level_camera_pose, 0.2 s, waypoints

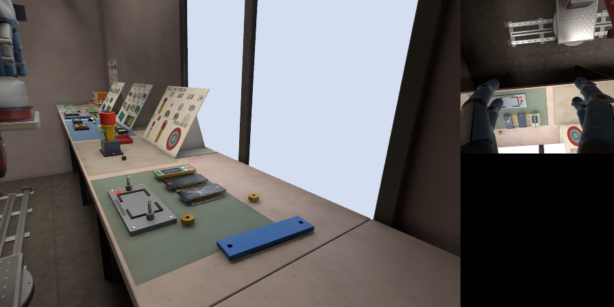R -495 -13 586, 0 100 0, -51 0 86, 123, tips 18 -70 147, 18 70 147, -18 70 147, -18 -70 147. Base. Camera 290, 1 27 96, 100 -3 0
R376497396500600500449500586123t500500500i500500500m500500500r500500500 B500500500

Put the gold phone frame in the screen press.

R385501401499600500479500598106t500510500i500490500m500490500r500510500
